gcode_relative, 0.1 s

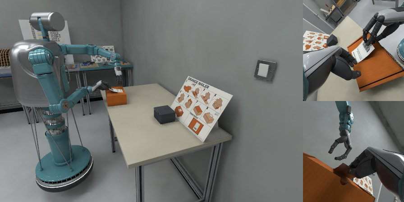R 456 -4 905, 91 -4 -42, 41 -11 90, 0, tips 15 39 124, 21 49 125, 4 51 125. L 540 62 924, -1 14 -99, -14 98 14, 25, tips 15 -27 125, 21 -66 125, 4 -67 125. Base. Camera 342 -1381 1366, 31 87 -40, 94 -33 1

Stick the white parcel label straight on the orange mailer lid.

T1 G91 G1 X0.0 Y0.2 Z-2.6 A0.0 B1.0 C0.0 S0.0
T2 G91 G1 X0.0 Y0.0 Z0.0 A0.0 B0.0 C0.0 S25.0
